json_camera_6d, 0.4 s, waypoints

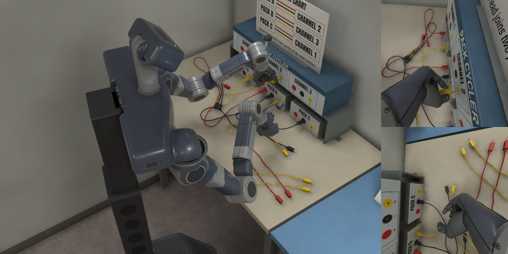R 341 -26 1861, 32 -29 90, 39 91 15, 13, tips 16 27 124, 15 67 125, 7 43 74, -10 40 66, -22 39 59. L 361 -207 1982, 75 46 48, 55 -1 -84, 2, tips 10 -33 125, 16 -57 126, 6 -44 67, -10 -42 60, -22 -40 54. Base. Camera 2266, -6 -72 -69
{"right": {"position": [0.341, -0.026, 1.861], "rotation": [0.861, -0.308, -0.406, 0.395, 0.907, 0.149], "gripper": 0.013, "thumb": [0.016, 0.027, 0.124], "index": [0.015, 0.067, 0.125], "middle": [0.007, 0.043, 0.074], "ring": [-0.010, 0.040, 0.066], "little": [-0.022, 0.039, 0.059]}, "left": {"position": [0.361, -0.207, 1.982], "rotation": [0.378, -0.889, 0.258, 0.547, -0.010, -0.837], "gripper": 0.002, "thumb": [0.010, -0.033, 0.125], "index": [0.016, -0.057, 0.126], "middle": [0.006, -0.044, 0.067], "ring": [-0.010, -0.042, 0.060], "little": [-0.022, -0.040, 0.054]}, "base": [0.000, 0.000, 0.000]}

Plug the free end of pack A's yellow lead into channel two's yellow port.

{"right": {"position": [0.341, -0.025, 1.861], "rotation": [0.863, -0.306, -0.403, 0.392, 0.908, 0.148], "gripper": 0.013, "thumb": [0.016, 0.028, 0.124], "index": [0.014, 0.067, 0.125], "middle": [0.007, 0.044, 0.074], "ring": [-0.010, 0.040, 0.066], "little": [-0.022, 0.039, 0.059]}, "left": {"position": [0.363, -0.208, 1.980], "rotation": [0.271, -0.933, 0.239, 0.572, -0.043, -0.819], "gripper": 0.000, "thumb": [0.013, -0.040, 0.123], "index": [0.018, -0.049, 0.124], "middle": [0.006, -0.044, 0.067], "ring": [-0.010, -0.042, 0.060], "little": [-0.021, -0.040, 0.053]}, "base": [0.000, -0.001, -0.001]}
